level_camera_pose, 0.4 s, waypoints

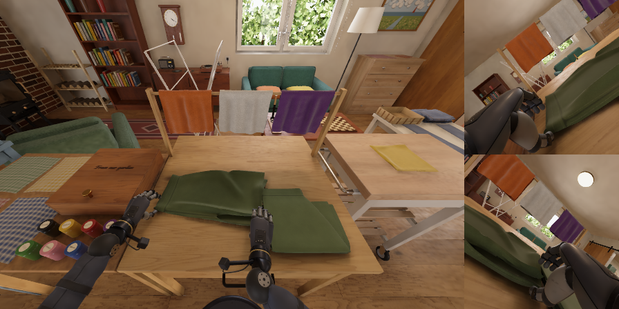R 91 596 285, 11 74 66, 12 -67 73, 45, tips 15 17 125, 21 77 125, 4 77 125, -13 78 122, -28 79 109. L -326 599 355, 10 81 58, -13 59 -79, 45, tips 15 -17 124, 21 -77 125, 4 -77 125, -13 -77 121, -27 -79 109. Base. Head 0 41. Camera 1436, 0 66 75, 100 0 0
R523649321511574566512433573045t500500500i500500500m500500500r500500500l500500500 L418650339510581558487559421045t500500500i500500500m500500500r500500500l500500500 B500500500 E500500

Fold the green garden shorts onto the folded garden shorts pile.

R522644312508588548514452586046m500501501 L419645328508589545486546412045i499499500m501499500l499500500
